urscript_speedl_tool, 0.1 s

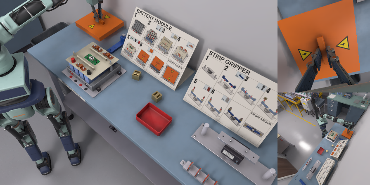R -264 966 1334, 2 100 -1, -68 1 -74, 17. Base. Camera 1914, 0 80 60, 100 0 0

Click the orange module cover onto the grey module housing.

speedl(in_tool([-0.001, 0.001, -0.074, 0.00, 0.00, 0.00]), a=5)
rq_move(241)
set_base([0.000, 0.000, 0.00])
